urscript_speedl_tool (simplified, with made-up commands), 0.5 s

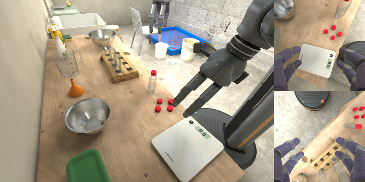R 118 219 759, 0 100 0, -35 0 -94, 103, tips 22 -65 176, 22 58 176, -22 58 176, -22 -58 176. L 183 308 311, -28 95 12, 69 12 71, 110, tips 22 66 176, 22 -64 176, -22 -64 176, -22 64 176. Camera 490, 1 67 75, 100 -2 0

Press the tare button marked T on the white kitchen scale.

right: speedl(in_tool([0.000, 0.000, 0.000, 0.00, 0.00, 0.00]), a=5)
right: rq_move(132)
right: set_thumb([0.000, 0.029, 0.000])
right: set_index([0.000, -0.024, 0.000])
right: set_middle([0.000, -0.024, 0.000])
right: set_ring([0.000, 0.024, 0.000])
left: speedl(in_tool([-0.046, 0.054, 0.151, 0.02, 0.16, 0.24]), a=5)
left: rq_move(93)
left: set_thumb([0.000, -0.007, 0.000])
left: set_index([0.000, 0.014, 0.000])
left: set_middle([0.000, 0.014, 0.000])
left: set_ring([0.000, -0.014, 0.000])
